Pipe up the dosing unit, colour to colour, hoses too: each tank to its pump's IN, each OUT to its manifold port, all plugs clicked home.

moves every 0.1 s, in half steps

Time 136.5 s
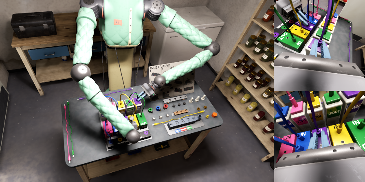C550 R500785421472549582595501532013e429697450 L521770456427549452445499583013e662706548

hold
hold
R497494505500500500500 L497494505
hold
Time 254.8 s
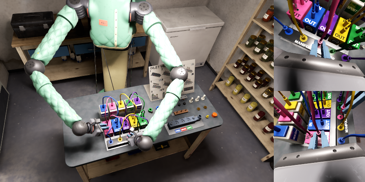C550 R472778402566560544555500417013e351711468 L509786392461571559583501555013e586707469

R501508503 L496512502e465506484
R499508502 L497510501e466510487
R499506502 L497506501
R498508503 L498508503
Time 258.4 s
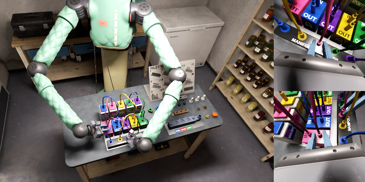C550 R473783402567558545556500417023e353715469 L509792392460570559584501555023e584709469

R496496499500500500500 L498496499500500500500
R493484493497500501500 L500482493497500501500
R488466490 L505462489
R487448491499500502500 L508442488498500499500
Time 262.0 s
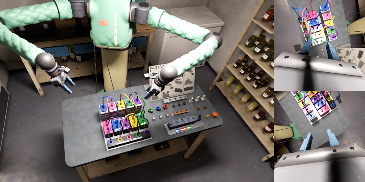C550 R421709421542591499497500400050e297655498 L530709419458591508519500598050e638665509

R499518502 L499516502
hold
R498498506 L498498506
hold
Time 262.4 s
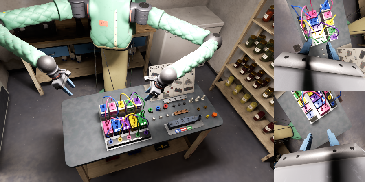C550 R421711420542591499498500400050e297656498 L530711418458590508520500598050e638666509

hold
hold
L497498501
hold
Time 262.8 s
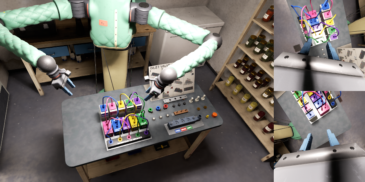C550 R421712420542591499498500400050e297656498 L530712418458590508520500598050e638666509

hold
hold
hold
hold
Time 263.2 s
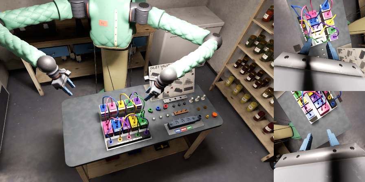C550 R421711420542591499498500400050e297656498 L530711418458590508520500598050e638666509

hold
hold
hold
hold
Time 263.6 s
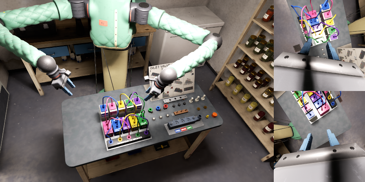C550 R421712420542591499498500400050e297656498 L530712418458590508520500598050e638666509

hold
hold
hold
hold
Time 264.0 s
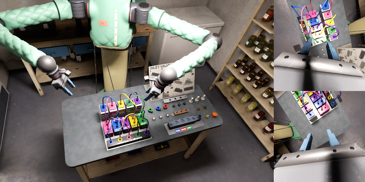C550 R421712420542591499498500400050e297656498 L530712418458590508520500598050e638666509

done
